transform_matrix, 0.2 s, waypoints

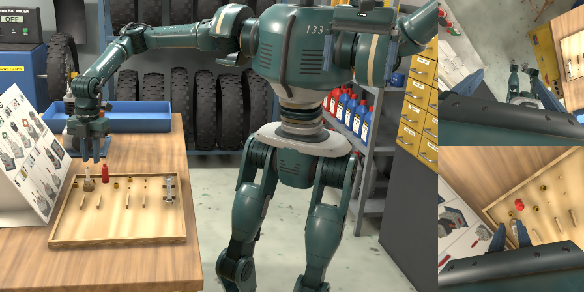R 402 -471 95, 0 1 -100, -31 95 1, 23. L 345 233 440, 0 0 -100, 0 -100 0, 110. Base. Camera 1278 451 617, -81 -46 -36, -51 86 3
right matrix: -0.951 -0.309 0.002 0.402 -0.309 0.951 0.011 -0.471 -0.005 0.010 -1.000 0.095; gripper: 0.023
left matrix: 1.000 0.000 0.000 0.345 0.000 -1.000 0.000 0.233 0.000 0.000 -1.000 0.440; gripper: 0.110
base: 0.000 0.000 0.000

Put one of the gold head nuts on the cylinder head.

right matrix: -0.968 -0.251 0.003 0.402 -0.251 0.968 0.011 -0.471 -0.005 0.010 -1.000 0.095
